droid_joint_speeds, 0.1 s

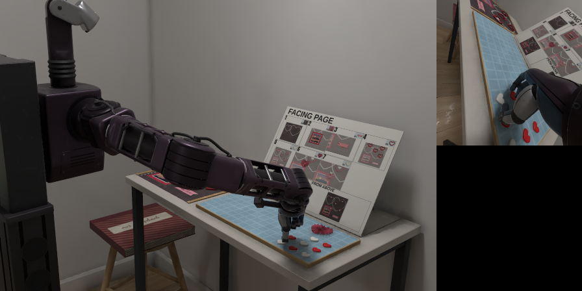R joints 108 96 -126 85 127 -51 -69, 374 -471 28, 2 1 -100, 77 64 2, 17, tips 14 19 90, 14 60 91, 5 37 62, -8 34 55, -18 33 50. Torso joints 598. Base. Camera -481 -1122 564, 67 69 -27, 72 -69 1

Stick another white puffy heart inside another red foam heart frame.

[-0.10, 0.00, -0.08, 0.09, -0.02, 0.17, 0.10, 0.79, 0.000, 0.000, 0.000, 0.000, 0.000, 0.000, 0.000, 0.000, 0.000, 0.000, 0.000, 0.000, 0.000, 0.000, 0.000, 0.000, 0.000, 0.000, 0.00]
